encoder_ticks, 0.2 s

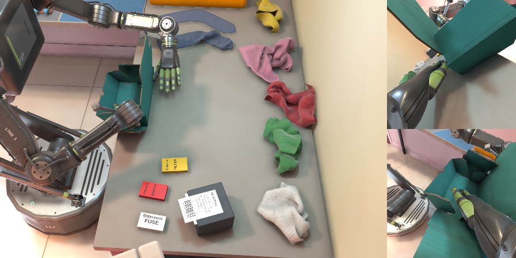R joints 41 32 -43 94 82 -92 -40, 399 -114 766, -25 -8 -96, 0 100 -8, 28, tips 55 104 74, 27 143 96, 2 151 105, -20 144 98, -40 123 85. L joints 41 26 -30 66 92 -78 -75, 527 132 746, 2 -32 -95, -8 94 -32, 29, tips 55 -104 74, 27 -144 97, 4 -153 102, -18 -145 98, -40 -121 88. Torso joints 338. Base. Camera 698 -934 1853, -3 61 -79, 100 6 0
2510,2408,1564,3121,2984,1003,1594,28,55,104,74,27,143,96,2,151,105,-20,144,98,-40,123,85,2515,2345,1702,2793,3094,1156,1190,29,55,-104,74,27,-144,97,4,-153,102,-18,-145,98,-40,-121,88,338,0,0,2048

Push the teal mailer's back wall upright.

2510,2405,1553,3098,2974,994,1603,13,55,104,74,27,143,96,-5,141,113,-19,144,99,-40,122,86,2516,2350,1704,2792,3095,1152,1182,31,60,-102,75,27,-144,97,4,-153,102,-18,-144,98,-40,-123,85,338,0,0,2048
